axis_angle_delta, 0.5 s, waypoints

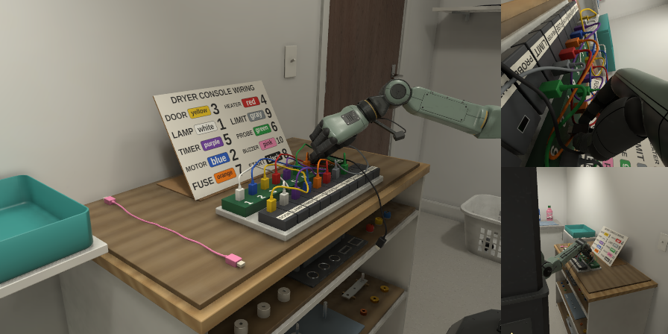R 469 -589 931, 5 -63 -77, 98 -10 15, 3, tips 18 41 149, 21 73 150, 9 54 76, -13 52 68. Base. Camera 1408 -30 1267, -72 -62 -32, -65 76 0

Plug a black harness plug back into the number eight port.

position: 0.2 0.1 0.0; rotation: 1.00 -0.02 0.00 0.6; gripper: 0.0; thumb: 0.3 0.9 -0.2; index: 0.1 -0.8 -0.2; middle: 0.0 0.0 0.0; ring: 0.0 -0.1 0.0
base: 0.0 0.0 0.0
